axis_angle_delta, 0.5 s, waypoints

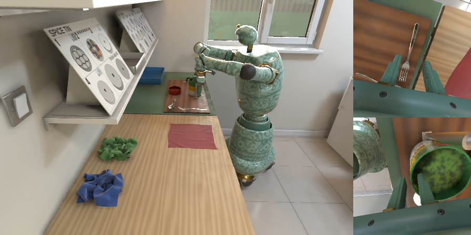R 474 -64 131, 0 -1 -100, 100 -7 0, 22. L 571 197 134, 0 -1 -100, 18 98 -1, 40. Base. Camera 984 1498 676, -18 -86 -47, -98 19 2

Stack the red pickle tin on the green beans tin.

right position: 1.2 -0.2 8.9
